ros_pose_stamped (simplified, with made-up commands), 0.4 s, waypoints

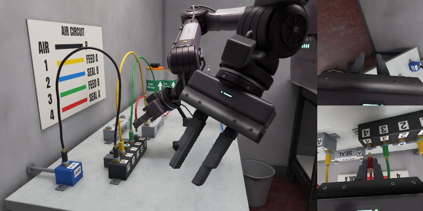R 538 -227 100, 68 -36 -63, 46 89 -1, 12. L 468 233 191, 51 13 -85, 69 -65 32, 27. Base. Camera 532 527 356, -7 -96 -26, -100 8 -1
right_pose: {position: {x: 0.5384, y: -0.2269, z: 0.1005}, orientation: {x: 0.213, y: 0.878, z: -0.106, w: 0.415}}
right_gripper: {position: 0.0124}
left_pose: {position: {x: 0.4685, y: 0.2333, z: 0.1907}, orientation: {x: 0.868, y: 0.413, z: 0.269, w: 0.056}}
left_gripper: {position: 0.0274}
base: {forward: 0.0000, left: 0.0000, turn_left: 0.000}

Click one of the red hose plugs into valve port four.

right_pose: {position: {x: 0.5416, y: -0.2281, z: 0.0953}, orientation: {x: 0.213, y: 0.878, z: -0.107, w: 0.415}}
right_gripper: {position: 0.0000}
left_pose: {position: {x: 0.4685, y: 0.2334, z: 0.1906}, orientation: {x: 0.868, y: 0.413, z: 0.270, w: 0.054}}
base: {forward: 0.0007, left: -0.0005, turn_left: 0.000}
